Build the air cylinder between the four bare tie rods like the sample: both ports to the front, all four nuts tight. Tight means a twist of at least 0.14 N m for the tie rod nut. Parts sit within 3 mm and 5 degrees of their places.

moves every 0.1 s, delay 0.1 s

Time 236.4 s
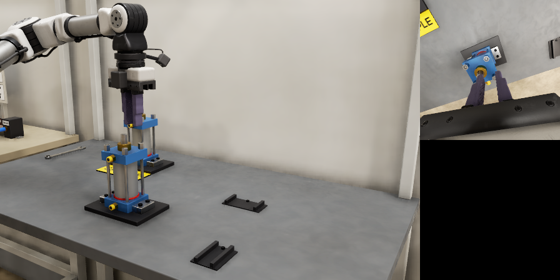C514 R453551491501600500580499440022e377503542

R504508508500471500500
R504514507500483500500
R503518506500492500500
R502517503
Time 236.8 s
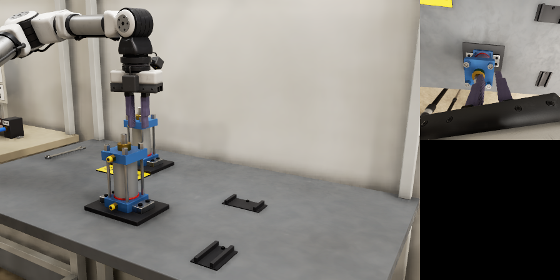C514 R455554495501600500597499477022e376500541

R501512501
R500506500
hold
hold
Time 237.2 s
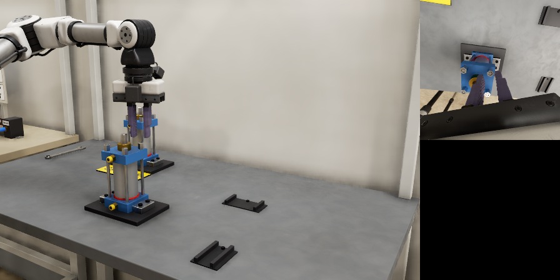C514 R455559496501600500598499479022e377502542

hold
R501504500500501500500
R501508500500502500500
R501511499
R500513499501501500500
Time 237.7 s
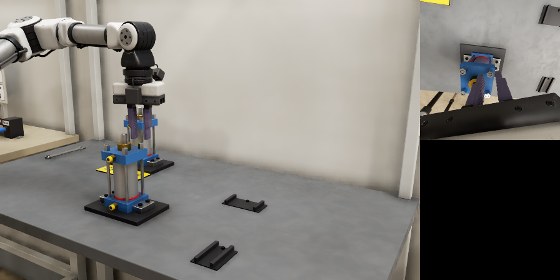C514 R456561496501600500597499478022e377503542

R500512500
R500510500
hold
hold
